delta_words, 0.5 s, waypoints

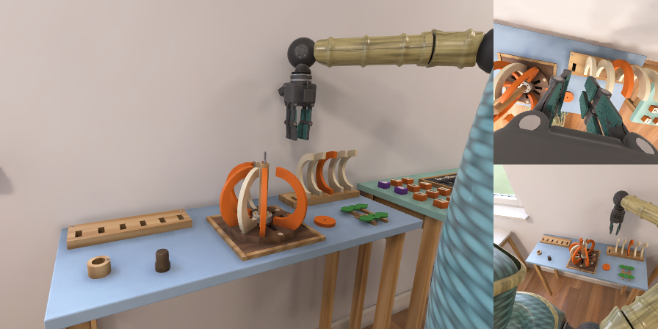R 159 122 915, 1 100 -1, 93 0 36, 28. Camera 348, 1 24 97, 100 -3 0

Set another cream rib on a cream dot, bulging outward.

R right 28 down 35 away 34 ccw 6
